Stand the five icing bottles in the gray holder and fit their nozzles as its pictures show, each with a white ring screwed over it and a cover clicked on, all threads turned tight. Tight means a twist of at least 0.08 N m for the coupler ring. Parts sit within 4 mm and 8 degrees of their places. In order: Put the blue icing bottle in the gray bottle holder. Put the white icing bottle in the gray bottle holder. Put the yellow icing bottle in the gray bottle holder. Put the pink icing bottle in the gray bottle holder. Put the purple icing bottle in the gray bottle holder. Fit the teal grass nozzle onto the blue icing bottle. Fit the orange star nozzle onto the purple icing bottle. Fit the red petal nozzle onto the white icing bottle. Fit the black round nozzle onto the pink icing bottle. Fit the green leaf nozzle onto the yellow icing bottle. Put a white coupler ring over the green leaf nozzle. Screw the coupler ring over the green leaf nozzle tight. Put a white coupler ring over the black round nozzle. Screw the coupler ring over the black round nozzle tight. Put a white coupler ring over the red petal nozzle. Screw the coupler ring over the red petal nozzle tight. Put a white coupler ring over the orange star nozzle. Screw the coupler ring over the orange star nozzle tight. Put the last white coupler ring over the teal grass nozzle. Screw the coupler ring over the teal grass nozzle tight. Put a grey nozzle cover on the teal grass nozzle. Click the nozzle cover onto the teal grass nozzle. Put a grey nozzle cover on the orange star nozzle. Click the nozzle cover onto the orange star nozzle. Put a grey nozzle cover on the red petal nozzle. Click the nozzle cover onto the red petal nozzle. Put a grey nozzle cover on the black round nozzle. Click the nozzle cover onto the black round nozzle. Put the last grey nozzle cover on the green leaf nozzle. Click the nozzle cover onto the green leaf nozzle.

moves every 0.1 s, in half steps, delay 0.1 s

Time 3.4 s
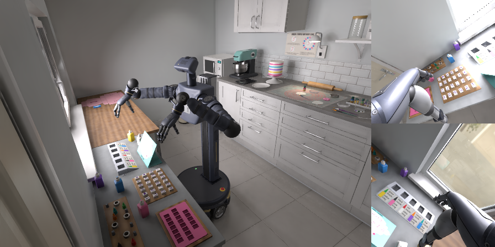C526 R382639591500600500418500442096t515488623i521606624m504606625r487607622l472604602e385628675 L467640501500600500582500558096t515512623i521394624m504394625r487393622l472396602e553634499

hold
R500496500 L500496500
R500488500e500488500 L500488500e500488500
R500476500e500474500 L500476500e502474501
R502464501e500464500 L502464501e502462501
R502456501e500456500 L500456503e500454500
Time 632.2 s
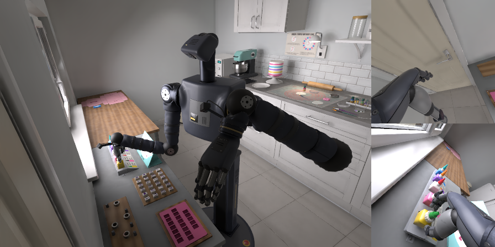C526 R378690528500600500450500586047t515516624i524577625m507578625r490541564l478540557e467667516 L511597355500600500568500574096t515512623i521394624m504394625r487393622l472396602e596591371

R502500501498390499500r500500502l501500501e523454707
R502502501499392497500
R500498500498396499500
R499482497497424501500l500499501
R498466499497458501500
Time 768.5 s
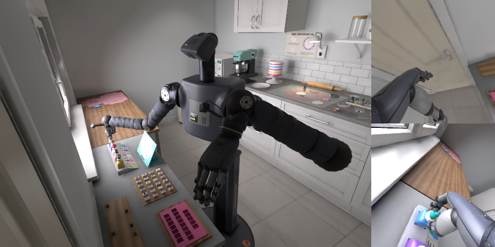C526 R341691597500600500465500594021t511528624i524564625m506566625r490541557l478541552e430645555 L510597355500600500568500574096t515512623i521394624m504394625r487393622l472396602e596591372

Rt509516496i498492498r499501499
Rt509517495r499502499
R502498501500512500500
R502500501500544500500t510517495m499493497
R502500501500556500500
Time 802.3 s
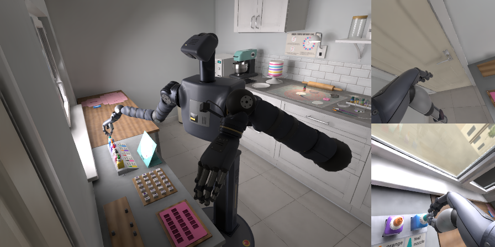C526 R342680597493600500401493508006t515537624i524559625m506558624r490540558l479540552e445640575 L511597356500600500568500574096t515512623i521394624m504394625r487393622l472396602e596591371

R500508500t500497500i500503500m500503500
R500496500502496501500t500497500i500504500m500504500
R503478499502490501500t500493500i500507500m500506500r500500501l500500501
R505460493500486500500t500491500i500507500m500508500r500500503l500500502
R510446478501482498500t500492500r500500504
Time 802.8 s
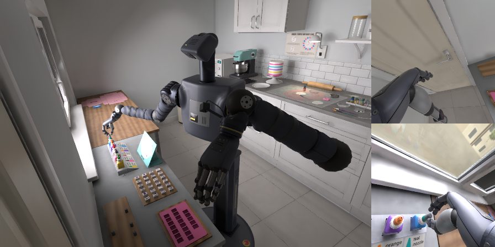C526 R342678597493600501400493503018t515532624i524565625m506564625r491540559l478540554e445640575 L511597356500600500568500574096t515512623i521394624m504394625r487393622l472396602e596591371

R518444458501478498500r500500504
R530452430501476498500r499501503l500500502
R538464412501476498500t500499500r500500502
R540468404501474498500r500500502
R540472402501474498500l500500502
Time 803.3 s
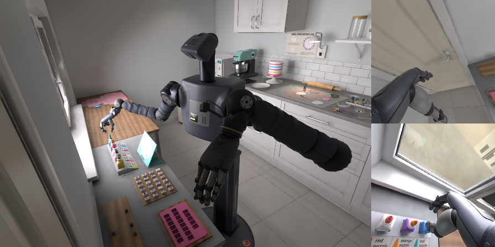C526 R349665580494600501402494482029t515525624i524569625m507569625r490540564l478540557e450640578 L511597356500600500568500574096t515512623i521394624m504394625r487393622l472396602e596591371

R542474403499476497500
R542476403499476497500
R541484400499476497500l501499501
R541492400501476498500
R541496400501476498500
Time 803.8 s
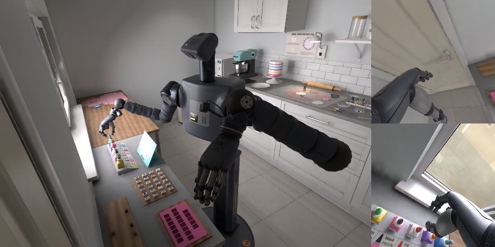C526 R361659553495600501409496459029t515525624i524569625m507569625r490540566l479540559e456643577 L511597356500600500568500574096t515512623i521394624m504394625r487393622l472396602e596591371

R541498400499476497500
R541500400499476497500
R543502401499476497500
R543504401499476497500
R541504400500474500500
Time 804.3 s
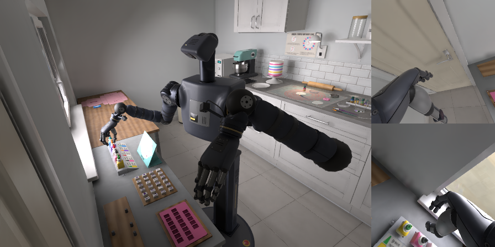C526 R373659525497600501421498439029t515525624i524569625m507569625r490540566l479539559e456645575 L511597356500600500568500574096t515512623i521394624m504394625r487393622l472396602e596591371

R541508400500474500500
R541516400499476497500
R540520402499476497500
R540520402500476500500e475514467
R542520403500476500500
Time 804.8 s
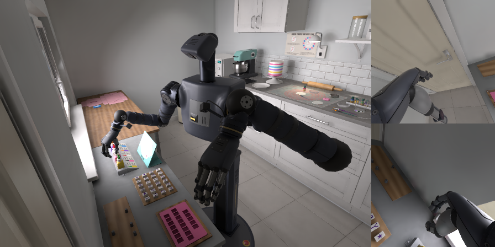C526 R385663497497600501437499422029t515525624i524569625m507569625r490540566l479539559e450646570 L511597356500600500568500574096t515512623i521394624m504394625r487393622l472396602e596591371

R542524403499476497500
R540526404499476497500
R539530406498476499500
R541534406498476499500e484524443
R541536406499476497500e487526435
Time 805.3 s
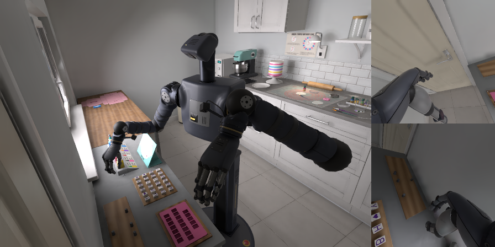C526 R396671470498600501457500410029t515525624i524569625m507569625r490540566l479539559e442651558 L511597356500600500568500574096t515512623i521394624m504394625r487393622l472396602e596591371

R539536406499476497500
R537540409498476499500
R537550416498476499500
R530562432500476500500
R518572458500476500500
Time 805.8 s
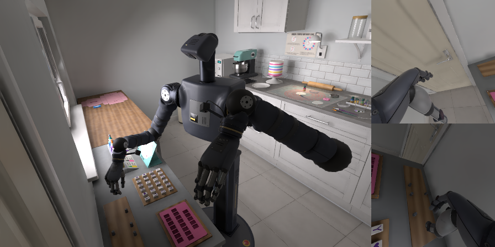C526 R406681447500600500477500403029t515525624i524569625m507569625r490540566l479539559e439656541 L511597355500600500568500574096t515512623i521394624m504394625r487393622l472396602e596591371

R509572480498478499500
R502558494498482499500
R500538500498488499500
R499516502
hold
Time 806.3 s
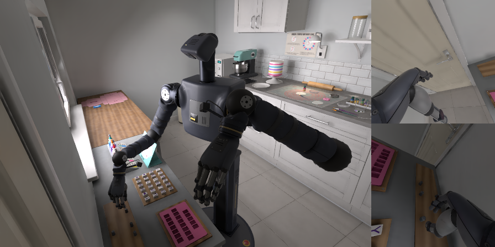C526 R408698441500600500496500400029t515525624i524569625m507569625r490540566l479539559e439657537 L511597356500600500568500574096t515512623i521394624m504394625r487393622l472396602e596591371

hold
hold
R502520501t500504500i500496500m500496500
R502538501
R502542501i500496500
R501538498t500503500i500496500m500496500e516508494
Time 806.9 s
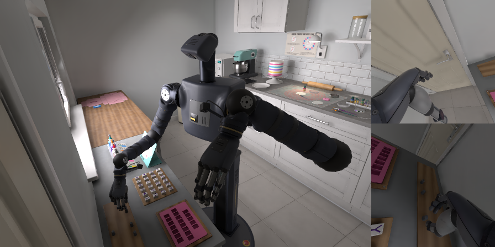C526 R409702441500600500496500400023t515528624i524566625m506566625r490540566l479539559e440658537 L511597356500600500568500574096t515512623i521394624m504394625r487393622l472396602e596591371

R503530499t500503500i500496500
R502518501t500503500i500496500m500496500
R499508502t500503500i500496500m500496500
Rt500503500i500496500m500496500
Rt500503500i500496500m500496500
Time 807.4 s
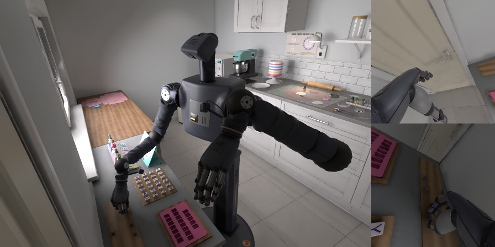C526 R409709441500600500496500400015t515531624i524561625m506561625r490540566l479539559e442659536 L511597355500600500568500574096t515512623i521394624m504394625r487393622l472396602e596591371

Rt500503500i500497500
Rt500499500i499500500m500501500
R500498500t500504499i499499499m500499499
R499482502500506500500t501508497i499497498m500497498r500500497l500500498
R497466507500514500500t501509497
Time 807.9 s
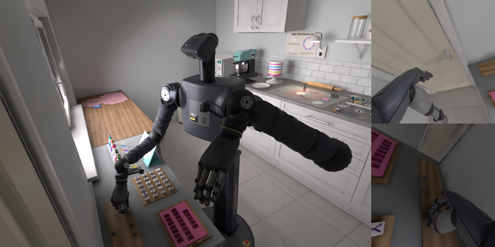C526 R409709441500600500496500400010t515533624i523558625m507558625r490540566l479539559e442659536 L511597356500600500568500574096t515512623i521394624m504394625r487393622l472396602e596591371

R486454531500522500500i500496499l501500497
R477448558500526500500m499496499r500500497
R468452578500528500500i499495499l501500498
R463462591500528500500t500507498r500500497l500500498
R461466594500528500500m500496498r500500497l500500498e519480567
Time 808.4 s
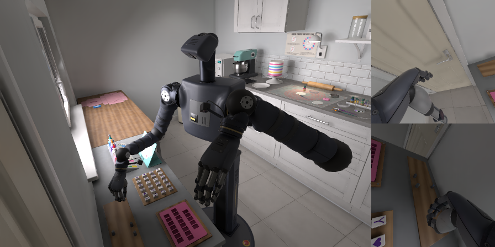C526 R404697452500600500475500403006t516536623i524557625m506557625r491540561l479539556e445657546 L511597355500600500568500574096t515512623i521394624m504394625r487393622l472396602e596591371

R461466594500528500500t500508498m500496498l500500498e521480562
R461466594503528499500i499495498r499501497l500501498e520478559
R461466594503528499500e520476554
R461466594500528500500e523476552
R461466594500528500500t499508498r500501499l500501499e523476547
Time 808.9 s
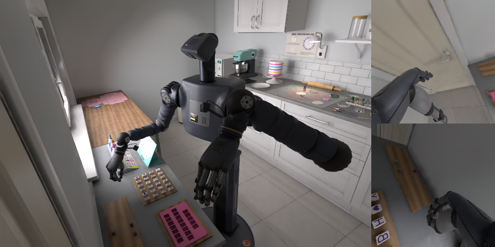C526 R393687479500600500450500414006t516536624i523557625m506557624r490540558l479540553e450651564 L511597355500600500568500574096t515512623i521394624m504394625r487393622l472396602e596591371

R460466596502528501500e522478540
R461468594502528501500e522480534
R461468594502526501500i500496499r500501499l500501499e522482529
R461468594501528498500
R460472596501528498500
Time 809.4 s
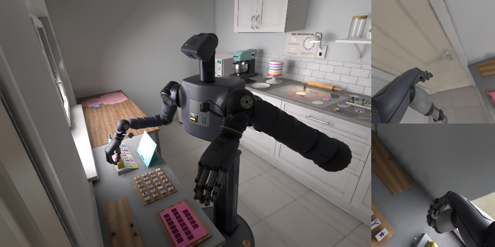C526 R382678505500600500429500430006t515536624i523556625m506557624r490541557l478542552e457645575 L511597356500600500568500574096t515512623i521394624m504394625r487393622l472396602e596591371

R460476598502528501500t500509497i499495499m500495499r499501499
R460484598502528501500
R460492598500528500500
R459496600500528500500
R459496600502528501500
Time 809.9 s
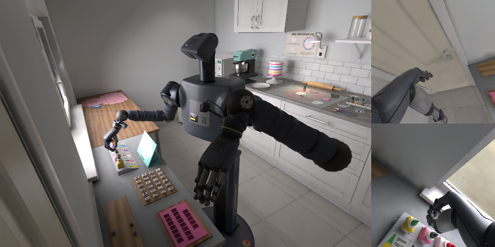C526 R371672533500600499412500452005t515536624i524556625m506557625r489543555l478542551e461642579 L511597356500600500568500574096t515512623i521394624m504394625r487393622l472396602e596591371

R459496600502528501500
R459496600502528501500
R459496600502528501500
R458496597502528501500
R460500592500528500500i499495498m500494497
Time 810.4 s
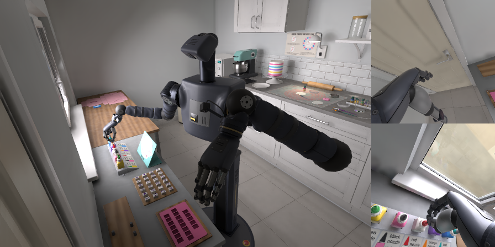C526 R360671561500600500403500477005t515536624i524556625m506557625r489543555l478542551e459640581 L511597356500600500568500574096t515512623i521394624m504394625r487393622l472396602e596591371

R467506581500528500500
R477514558502522501500
R487520534502516501500
R494512513
R499504502
